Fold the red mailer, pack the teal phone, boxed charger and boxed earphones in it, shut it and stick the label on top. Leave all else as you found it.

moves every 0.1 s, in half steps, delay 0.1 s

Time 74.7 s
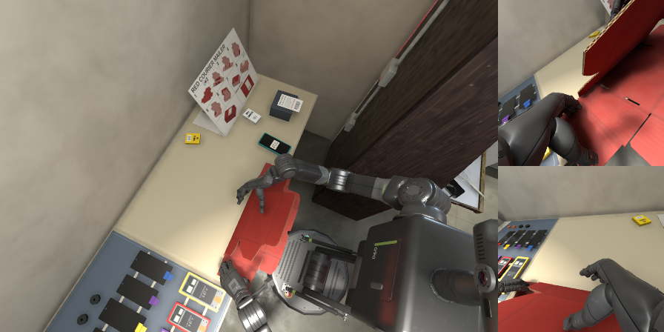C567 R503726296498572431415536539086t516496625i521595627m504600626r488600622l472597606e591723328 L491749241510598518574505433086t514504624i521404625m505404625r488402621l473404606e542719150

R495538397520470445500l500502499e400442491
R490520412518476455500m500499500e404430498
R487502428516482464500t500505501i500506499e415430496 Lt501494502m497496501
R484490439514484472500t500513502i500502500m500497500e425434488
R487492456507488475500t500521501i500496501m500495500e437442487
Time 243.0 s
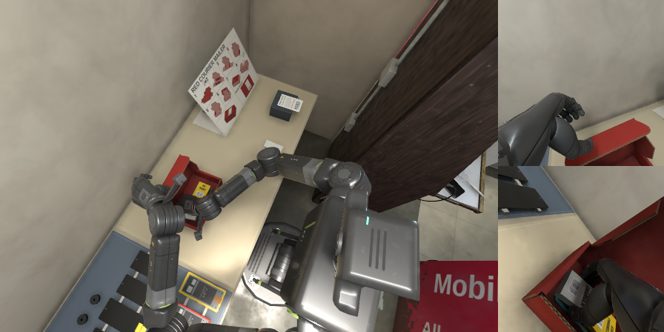C567 R440746302502599513402500518052t515513624i521581625m504581625r488580622l473578609e523709343 L425679310497588547590523463046t515483625i521423626m504422626r487422621l473419609e447676205

hold
Rt500498500i500501500m500501500r500502500l500503500
Rt500497500i500501500m500501500r500503500l500505500
Rt500495500i500504500m500504500r500505500l500507500
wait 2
Rl500502500
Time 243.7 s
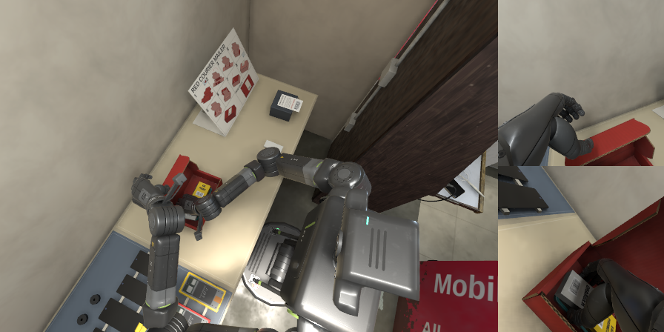C567 R440746302502599513402500518063t515508624i521586625m504586625r488587622l473587609e523709343 L425679310497588547590523463046t515483625i521423626m504422626r487422621l473419609e447676205

Rl500502500
R502494500l500502500
R502482500
R502464500
R502432498
R511406498
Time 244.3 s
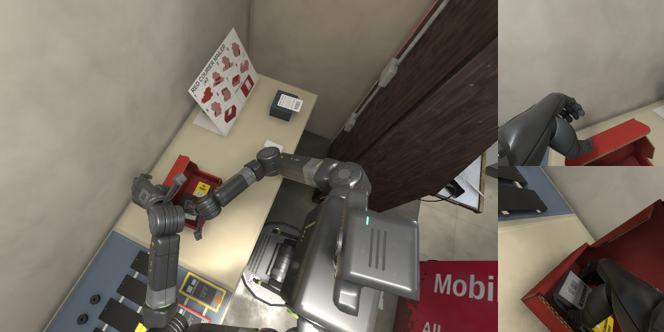C567 R440743302502599513402500518064t515507624i521586625m504586625r488587622l473589609e522708343 L425679310497588547590523463046t515483625i521423626m504422626r487422621l473419609e447676205

R552398497e493470525
R595412504500498498500t500503500i500498500m500498500r500498500l500499500
R604434532497488495500t500505500i500497500m500499500l500497500
R588454566490474490500t500503500m500498500l499500500
R572470597482448480500t500502500r500497500l499497500
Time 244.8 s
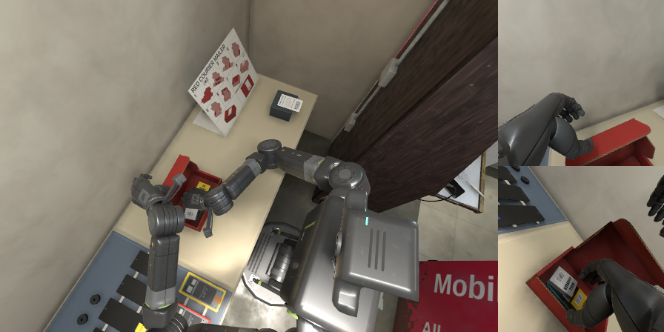C567 R454723303502599513401500516060t516510624i521584625m504585625r488585622l473587610e524703350 L425679310497588547590523463046t515483625i521423626m504422626r487422621l473419609e447676205

R571478611473424474500t500506500i500497500m500497500r500495500l500495500
R566480612469412471500t499503500i500496500m500495500l500496500
R560482603468416475500t500503500i500498500m500499500r500495500l500496500
R544484581475436483500t500501500i500498500m500498500r500498500l500499500
R530492561481458494500t500504500i500495500m500495500r500496500l500497500
